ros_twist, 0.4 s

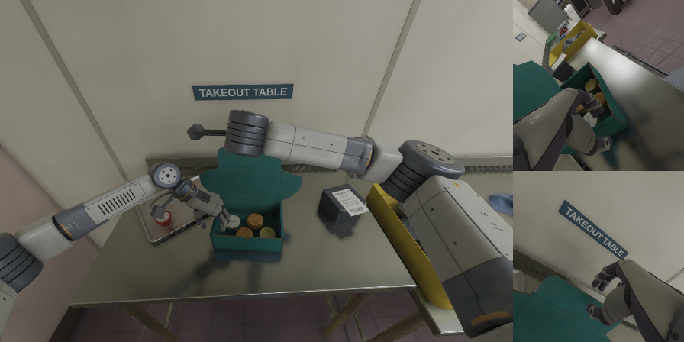R 617 -2 317, 42 -4 -91, 90 -9 42, 31, tips 15 22 124, 24 68 126, 7 69 125, -10 40 66, -22 39 60. L 512 119 84, 0 0 -100, 10 100 0, 43, tips 15 -16 125, 24 -75 125, 7 -75 125, -10 -40 66, -22 -39 60. Camera 135 -4 615, 77 -3 -64, -4 -100 0

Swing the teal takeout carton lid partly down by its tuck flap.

right_twist: {linear: {x: 0.001, y: -0.001, z: -0.052}, angular: {x: 0.00, y: 0.00, z: 0.00}}
right_gripper: {position: 0.018}
right_thumb: {thumb_x: 0.000, thumb_y: 0.012, thumb_z: 0.000}
right_index: {index_x: 0.000, index_y: -0.019, index_z: 0.000}
right_middle: {middle_x: 0.000, middle_y: -0.016, middle_z: 0.000}
right_ring: {ring_x: 0.000, ring_y: 0.000, ring_z: 0.000}
right_little: {little_x: 0.000, little_y: 0.000, little_z: 0.000}
left_twist: {linear: {x: -0.001, y: 0.000, z: -0.032}, angular: {x: 0.00, y: 0.00, z: 0.00}}
left_gripper: {position: 0.029}
left_thumb: {thumb_x: 0.000, thumb_y: -0.015, thumb_z: 0.000}
left_index: {index_x: 0.000, index_y: 0.016, index_z: 0.000}
left_middle: {middle_x: 0.000, middle_y: 0.016, middle_z: 0.000}
left_ring: {ring_x: 0.000, ring_y: 0.000, ring_z: 0.000}
left_little: {little_x: 0.000, little_y: 0.000, little_z: 0.000}
